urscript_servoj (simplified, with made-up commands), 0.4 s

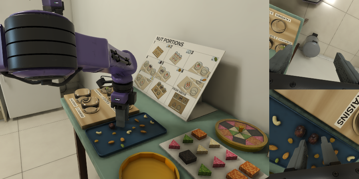R joints 114 58 50 98 77 82 -111, 515 -330 29, 0 0 -100, 86 51 0, 33. L joints 154 13 38 88 3 -95 65, 492 109 303, 0 0 -100, 0 100 0, 94. Torso joints 682. Base. Camera 138 -781 413, 63 66 -41, 73 -68 3
right: servoj([1.9884, 1.0094, 0.8706, 1.7052, 1.3433, 1.4321, -1.9361])
right: rq_move(167)
left: servoj([2.6954, 0.2353, 0.6553, 1.5307, 0.0506, -1.6660, 1.1372])
left: rq_move(0)
set_torso([0.682])
set_base([0.000, 0.000, 0.0000])

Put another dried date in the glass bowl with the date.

right: servoj([1.9666, 1.0064, 0.8697, 1.6998, 1.3426, 1.4045, -1.9250])
left: servoj([2.6946, 0.2350, 0.6553, 1.5298, 0.0509, -1.6663, 1.1371])
set_base([0.000, 0.000, -0.0004])
